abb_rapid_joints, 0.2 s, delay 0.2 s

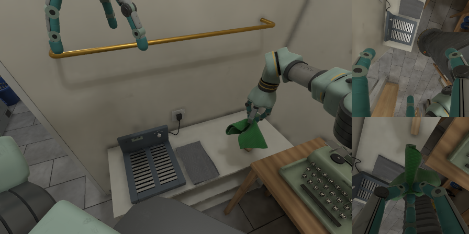R joints 94 0 -113 38 -98 95 -39, 651 -48 1012, 0 0 -100, -70 -71 0, 8, tips 0 -11 146, 10 7 146, -10 7 146. L joints 148 51 -103 102 -109 150 -96, 344 295 1375, 0 0 -100, 0 -100 0, 142, tips 0 82 147, 71 -41 147, -71 -41 147. Torso joints 450. Head 25 45. Camera 101 36 1488, 64 29 -71, 42 -91 0
T_ROB_R: MoveAbsJ [94.2,-0.3,-112.8,37.9,-97.9,95.1,-38.5], vmax, fine, tool0;
T_ROB_R: g_MoveTo 7.7;
T_ROB_R: Set_thumb [0.0,-10.8,146.3];
T_ROB_R: Set_index [10.2,6.5,146.2];
T_ROB_R: Set_middle [-10.2,7.4,146.3];
T_ROB_L: MoveAbsJ [147.6,51.4,-103.0,101.9,-109.1,150.1,-96.2], vmax, fine, tool0;
T_ROB_L: g_MoveTo 142.1;
T_ROB_L: Set_thumb [0.0,82.0,146.6];
T_ROB_L: Set_index [71.1,-41.0,146.5];
T_ROB_L: Set_middle [-71.1,-41.0,146.5];
Set_torso [450.2];
Set_head [24.7,44.9];

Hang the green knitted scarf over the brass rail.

T_ROB_R: MoveAbsJ [93.5,-0.6,-113.0,37.4,-97.7,94.4,-38.4], vmax, fine, tool0;
T_ROB_R: g_MoveTo 27.4;
T_ROB_R: Set_thumb [0.0,15.9,128.2];
T_ROB_R: Set_index [-20.9,-12.1,118.9];
T_ROB_R: Set_middle [21.8,-12.3,118.4];
T_ROB_L: MoveAbsJ [146.6,52.1,-102.3,103.1,-108.8,149.2,-94.9], vmax, fine, tool0;
Set_torso [484.8];
